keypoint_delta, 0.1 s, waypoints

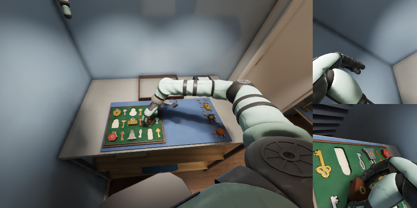R -17 520 334, 0 100 0, -80 0 -60, 36, tips 13 13 105, 20 61 105, 6 62 105. L -194 48 320, -19 98 7, 47 15 -87, 81, tips 13 10 103, 18 -89 104, 3 -90 105. Base. Head -22 45. Camera 563, 2 76 65, 100 -3 0

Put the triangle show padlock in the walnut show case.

R498502501492500489516500507t501514498i499493499m499494498 L499500500501500500501500500 B500500500 E502500
